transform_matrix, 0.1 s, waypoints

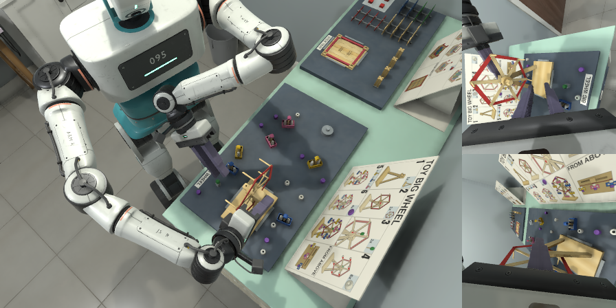R 570 28 187, -21 84 -50, 12 -48 -87, 0. L 408 -16 157, 69 9 -72, -63 -42 -66, 30. Base. Camera 744 -178 972, -39 24 -89, 60 80 -5
right matrix: 0.969 0.121 -0.214 0.570 0.246 -0.483 0.840 0.028 -0.001 -0.867 -0.498 0.187; gripper: 0.000
left matrix: 0.356 -0.630 0.690 0.408 -0.904 -0.418 0.086 -0.016 0.235 -0.655 -0.718 0.157; gripper: 0.030
base: 0.000 0.000 0.000

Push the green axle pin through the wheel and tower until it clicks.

right matrix: 0.969 0.122 -0.214 0.571 0.246 -0.483 0.841 0.028 -0.001 -0.867 -0.498 0.187
left matrix: 0.472 -0.573 0.670 0.405 -0.808 -0.586 0.068 -0.016 0.353 -0.573 -0.739 0.151
